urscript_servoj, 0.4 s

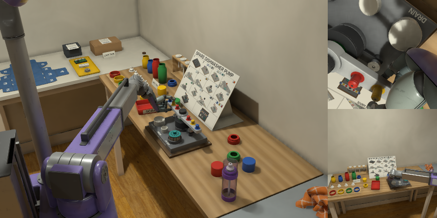R joints -64 86 235 -41 -68 -107, 537 636 961, 98 3 -17, -17 0 -98, 21, tips 15 19 122, 16 74 123, 6 36 87, -8 31 78, -18 32 70. Torso joints 662. Base. Camera 105 -895 1856, 21 84 -50, 96 -27 -5
servoj([-1.1236, 1.4944, 0.235, -0.7086, -1.1913, -1.8737])
rq_move(197)
set_thumb([0.015, 0.019, 0.122])
set_index([0.016, 0.074, 0.123])
set_middle([0.006, 0.036, 0.087])
set_ring([-0.008, 0.031, 0.078])
set_little([-0.018, 0.032, 0.070])
set_torso([0.662])
set_base([0.000, 0.000, 0.0000])

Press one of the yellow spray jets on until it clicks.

servoj([-1.1234, 1.4945, 0.235, -0.7092, -1.1922, -1.8733])
rq_move(217)
set_thumb([0.015, 0.023, 0.122])
set_index([0.016, 0.067, 0.123])
set_little([-0.018, 0.033, 0.071])
set_base([0.000, 0.000, -0.0001])
